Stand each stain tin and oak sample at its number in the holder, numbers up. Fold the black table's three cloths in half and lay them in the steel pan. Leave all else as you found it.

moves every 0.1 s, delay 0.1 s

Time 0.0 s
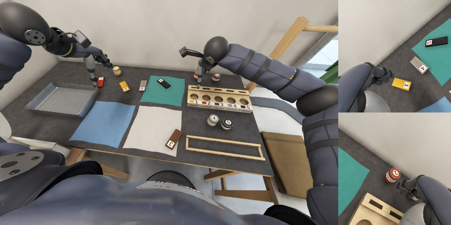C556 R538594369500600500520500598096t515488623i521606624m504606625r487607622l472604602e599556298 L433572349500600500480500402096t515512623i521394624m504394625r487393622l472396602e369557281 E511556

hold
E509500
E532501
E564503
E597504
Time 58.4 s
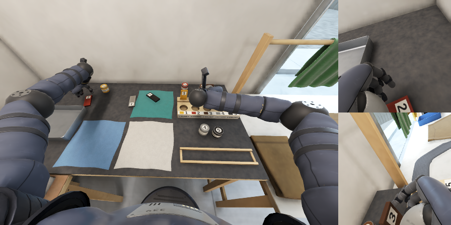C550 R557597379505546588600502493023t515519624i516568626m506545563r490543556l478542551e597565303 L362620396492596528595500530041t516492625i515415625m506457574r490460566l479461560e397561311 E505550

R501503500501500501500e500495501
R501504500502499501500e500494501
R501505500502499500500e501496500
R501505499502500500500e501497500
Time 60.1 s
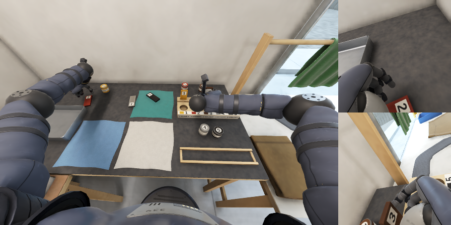C550 R558603379505543590600503493023t515519624i516568626m506545563r490543556l478542551e596559304 L362621396492596528595500530041t516492625i515415625m506457574r490460566l479461560e397561311 E505550

R500504499e499496501
R500504499e497495502
R500503500e497495502
R500504500e497495502
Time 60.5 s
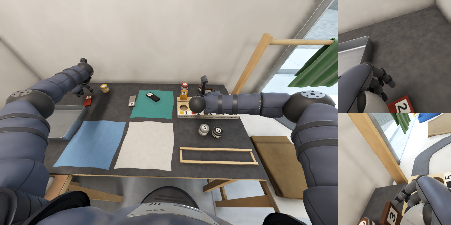C550 R558605379505543590600503493023t515519624i516568626m506545563r490543556l478542551e595558305 L362621396492596528595500530041t516492625i515415625m506457574r490460566l479461560e397561311 E505550

R500505500e497495502
R500504500e497495502
R500503500e497494502
R500503500e497493502
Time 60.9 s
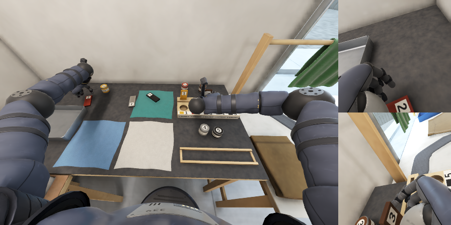C550 R558606379505543590600503493023t515519624i516568626m506545563r490543556l478542551e593555306 L362621396492596528595500530041t516492625i515415625m506457574r490460566l479461560e397561311 E505550

R500504499e498496501
R500504499500499500500e498497501
R500504500t503519496e497494502
R501502500 Le499500500
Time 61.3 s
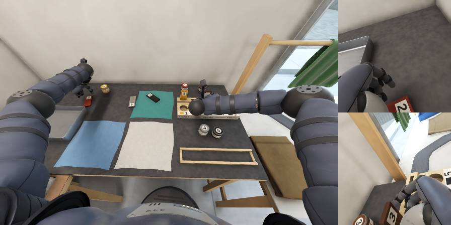C550 R558608379504543590600503494023t515519624i516568626m506545563r490543556l478542551e592553307 L362620396492596528595500530041t516492625i515415625m506457574r490460566l479461560e397561311 E505550

hold
hold
hold
Rt501515497i501485496
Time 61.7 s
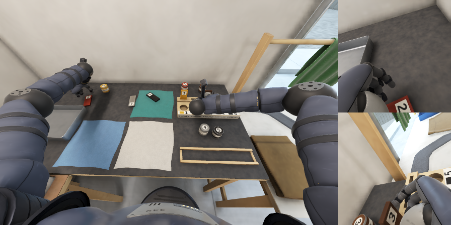C550 R558608379504543590600503494023t516519624i516568626m506545563r490543556l478542551e592552307 L362620396492596528595500530041t516492625i515415625m506457574r490460566l479461560e397560311 E505550

Rt500505499i500495499
Rt500499500i500501500e497497502
Rt500498500i501502500
Rt501497500i501503500
Rt500496500i500504500
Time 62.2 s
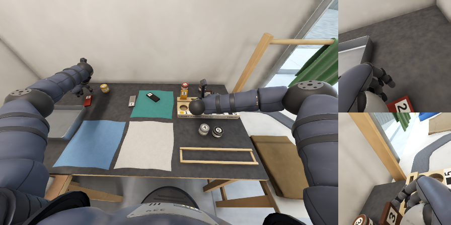C550 R558608379504543590600503494026t515516624i516570626m506545563r490543556l478542551e591551307 L362620396492596528595500530041t516492625i515415625m506457574r490460566l479461560e397560311 E505550

Rt500490500i500514500m500499505r500499502l500499501
Rt500492500i500512500m500500506r500498506l501497503
Rt500497500m500500506r500499504l501498505
Rt500501500i500502499m500500506r500499503l500499503
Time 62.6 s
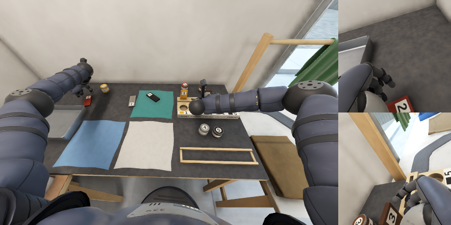C550 R558608379504543590600503494041t515508624i516583626m506544568r490541560l478540553e591551307 L362620396492596528595500530041t516492625i515415625m506457574r490460566l479461560e397560311 E505550

Rm500499505r500500502l500500502
R500501500i499500500l500500502e497496501
Rm500500502r500500502e496495502
Rt500501500r500500502l501500502
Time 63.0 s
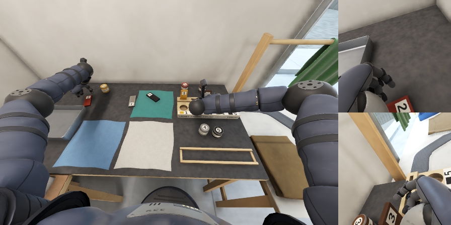C550 R558609379504543590600503494039t515509624i515583625m506543573r490541563l478539557e590550308 L362621396492596528595500530041t516492625i515415625m506457574r490460566l479461560e397560311 E505550

Rr500500502
Rr500500502l500500502
hold
R500498499l500500501
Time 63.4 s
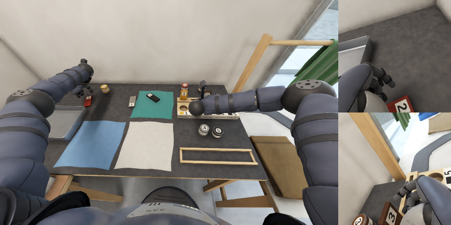C550 R558609379504543590600503494039t515510624i515583626m506544574r490541565l478539559e590551308 L362621396492596528595500530041t516492625i515415625m506457574r490460566l479461560e398561311 E505550

R500491495499499500500r500499501
R500483492497498500500
R501476489495497500500
R502473486493495499500
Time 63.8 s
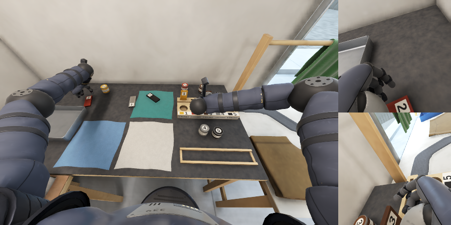C550 R558603376501547588600503497038t515510624i515583626m506544574r490540566l478539560e594546305 L362621396492596528595500530041t516492625i515415625m506457574r490460566l479461560e398561311 E505550

R506477487492493498500
R512485490491491496500
R516492492490490494500
R518495492490489493500
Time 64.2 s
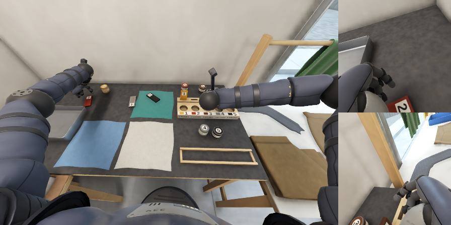C550 R562596371493558581600498510038t515510624i515583626m506544574r490540566l478539560e603537299 L362621396492596528595500530041t516492625i515415625m506457574r490460566l479461560e398561311 E505550

R518496492490489493500
R518496492491489494500e519485478
R518496493491488494500e518487477
R517496493490488493500
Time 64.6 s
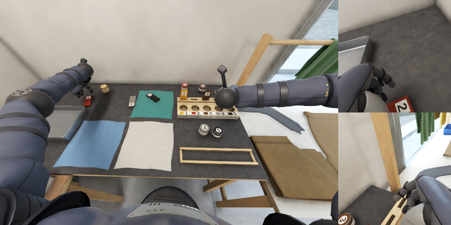C550 R569594367487570570596491528038t515510624i515583626m506544574r490540566l478539560e612530289 L362620396492596528595500530041t516492625i515415625m506457574r490460566l479461560e397560311 E505550

R517496493490489493500
R518497493490489494500e520500476
R518497493490489494500e520506476
R517496493490489493500e519508477
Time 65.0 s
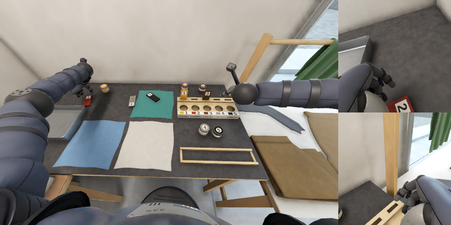C550 R577593364483581556588487545038t515510624i515583626m506544574r490540566l478539560e621530278 L362620396492596528595500530041t516492625i515415625m506457574r490460566l479461560e397560311 E505550

R517496493491489493500e517509478
R517497493491489494500e513503479
R517497493490489493500e512504480
R517496494490489493500e511507482
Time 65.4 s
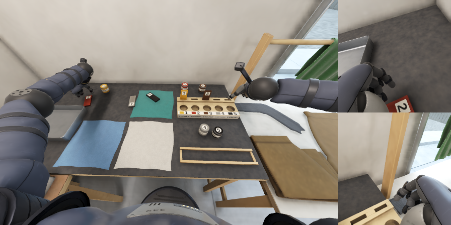C550 R584592360484590540578487561038t515510624i515583626m506544574r490540566l478539560e627532269 L362620396492596528595500530041t516492625i515415625m506457574r490460566l479461560e397560311 E505550

R517497494490489493500
R517497493490488493500
R517497493490488494500
R517497493491489494500e506502487
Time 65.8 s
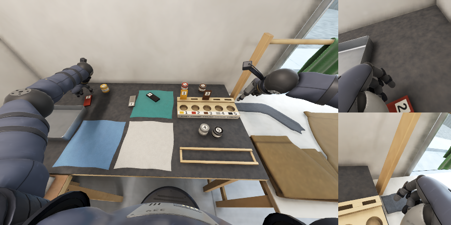C550 R592591356488596523565490576038t515510624i515583626m506544574r490540566l478539560e630533262 L362620396492596528595500530041t516492625i515415625m506457574r490460566l479461560e397560311 E505550

R516497493491489493500e505506491
R516498493490489493500e504506493
R515498494490490493500e502501495
R513497495492491494500e501498496
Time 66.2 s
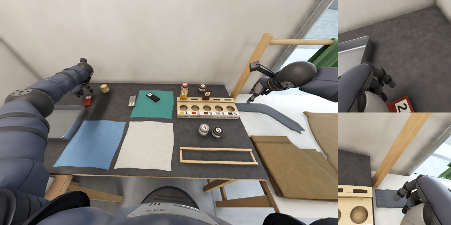C550 R599590353495600508551496586038t515510624i515583626m506544574r490540566l478539560e632535259 L362620396492596528595500530041t516492625i515415625m506457574r490460566l479461560e397560311 E505550

R510498496494493496500
R508499496495494497500
hold
hold
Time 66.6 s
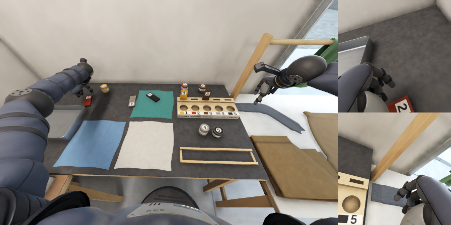C550 R603589351499600500543500590038t515510624i515583626m506544574r490540566l478539560e632534258 L362620396492596528595500530041t516492625i515415625m506457574r490460566l479461560e397560311 E505550

hold
L499503500
L499505500
L500509501
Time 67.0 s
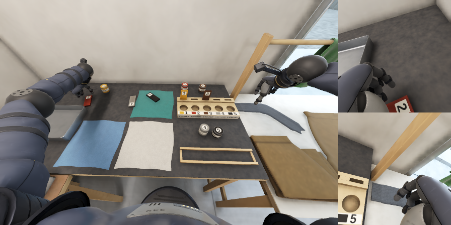C550 R603589351499600500543500590038t515510624i515583626m506544574r490540566l478539560e632534258 L362622396492596528595500530041t516492625i515415625m506457574r490460566l479461560e398561311 E505550

L500512502
L500514502
L500513501
L500510500
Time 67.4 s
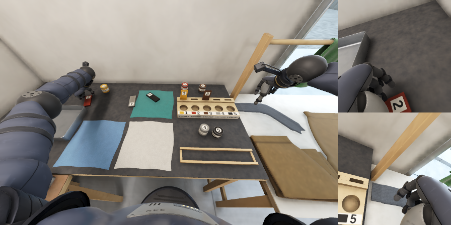C550 R603589351499600500543500590038t515510624i515583626m506544574r490540566l478539560e632534258 L362627397492596528595500530041t516492625i515415625m506457574r490460566l479461560e401564313 E505550

L500507500
hold
hold
Lt499500500
L499500500
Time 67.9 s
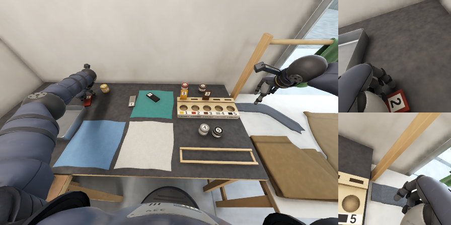C550 R603589351499600500543500590038t515510624i515583626m506544574r490540566l478539560e632534258 L362629397492596528595500530041t515492625i515415625m506457574r490460566l479461560e402565313 E505550

hold
L500500500500501500500
hold
hold
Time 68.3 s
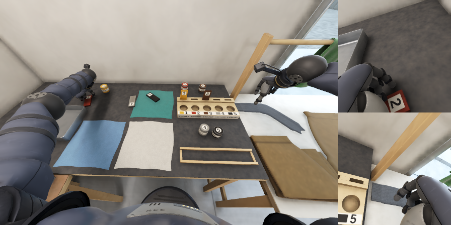C550 R603589351499600500543500590038t515510624i515583626m506544574r490540566l478539560e632534258 L362629397492596528596500529041t515492625i515415625m506457574r490460566l479461560e402565313 E505550

Lt500497500i500505500
Lt500496500i500506500
hold
Lt500496500i500505500
Li500505500
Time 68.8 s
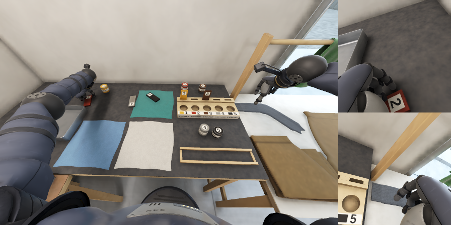C550 R603589351499600500543500590038t515510624i515583626m506544574r490540566l478539560e632534258 L362629397492596528596500529035t515489625i515421625m506457574r490460566l479461560e401565313 E505550

Lt500497500i500505500
Lt500496500i500505500
Lt500496500i500504500
Lt500495500i500504500
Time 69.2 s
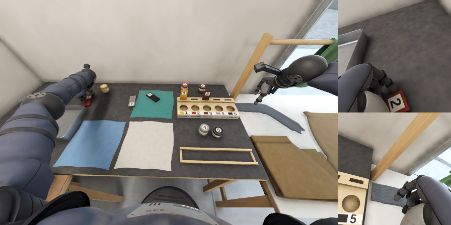C550 R603589351499600500543500590038t515510624i515583626m506544574r490540566l478539560e632534258 L362629397492596528596500529029t515486625i515426625m506457574r490460566l479461560e401565313 E505550

Lt500495500i500504500
Lt500495500i500505500
Lt500495500i500505500
Lt500497499i500502499
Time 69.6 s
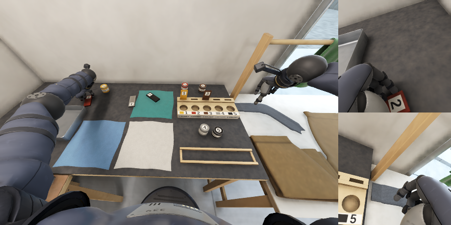C550 R603589351499600500543500590038t515510624i515583626m506544574r490540566l478539560e632534258 L362629397492596528596500529024t515482625i515430625m506457574r490460566l479461560e401565313 E505550

Lt500495499i501504499m500500498r500500498l500499498
Lm500500497r500500497l500500497
Lt500494499i500505499m500500497
Lm500500497r500500497l500500498
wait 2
Lm500500499r500499498l500499499
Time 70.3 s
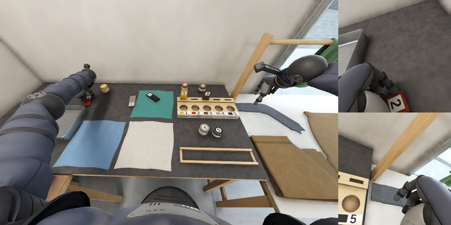C550 R603589351499600500543500590038t515510624i515583626m506544574r490540566l478539560e632534258 L362629397492596528596500529023t515481624i515430625m506457569r490459561l478460556e402565313 E505550

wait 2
L500497500
L500494499
L500490498
L501488498
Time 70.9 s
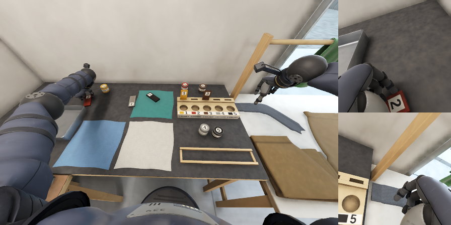C550 R603589351499600500543500590038t515510624i515583626m506544574r490540566l478539560e632534258 L362627397492596528596500529023t515481624i515430625m506457569r490459560l478460555e400564312 E505550

L501487498
L501486496
L502486495
L502486494
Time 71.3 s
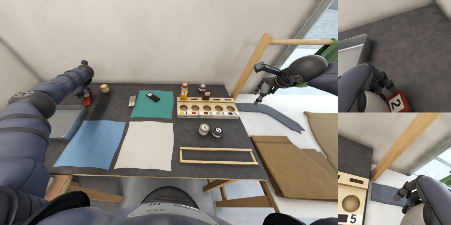C550 R603589351499600500543500590038t515510624i515583626m506544574r490540566l478539560e632534258 L362621395492596528596500529023t515481624i515430625m506457569r490459560l478460555e395561309 E505550

L502487493
L502487492
L502488491
L503489491
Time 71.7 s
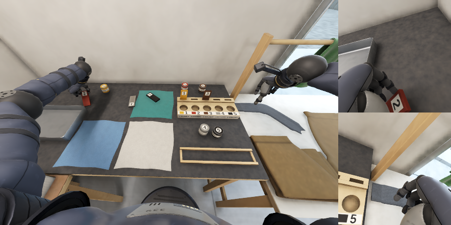C550 R603589351499600500543500590038t515510624i515583626m506544574r490540566l478539560e632534258 L363616392492596528596500529023t515481624i515430625m506457569r490459560l478460555e390558306 E505550

L503490490
L503490489e489492491
L503489490e491490493
L503488492e493493494
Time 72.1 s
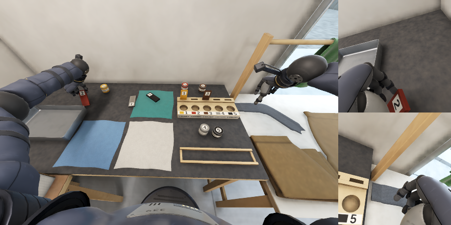C550 R603589351499600500543500590038t515510624i515583626m506544574r490540566l478539560e632534258 L364611388492596528596500529023t515481624i515430625m506457569r490459560l478460555e385554302 E505550

L502489494
L502490495
L501490497
L500492498
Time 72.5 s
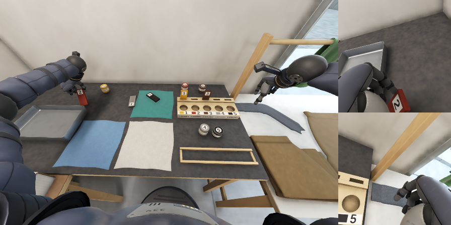C550 R603589351499600500543500590038t515510624i515583626m506544574r490540566l478539560e632534258 L365607385492596528596500529023t515481624i515430625m506457569r490459560l478460555e383553299 E505550

hold
hold
hold
L501500500i501507499m500500499
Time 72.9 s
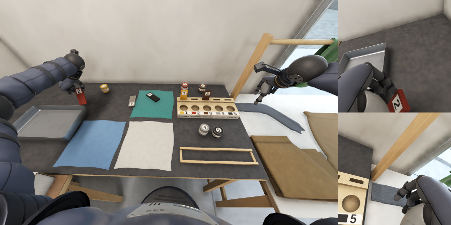C550 R603589351499600500543500590038t515510624i515583626m506544574r490540566l478539560e632534258 L365605385492596528596500529023t515481624i515430625m506457569r490459560l478460555e383552299 E505550

Lt500493499m500499498l501500499e501511500
Lr500499499l501500498e500518499
Li501507499m500499498r500499498e500518498
Ll500499499e502518501
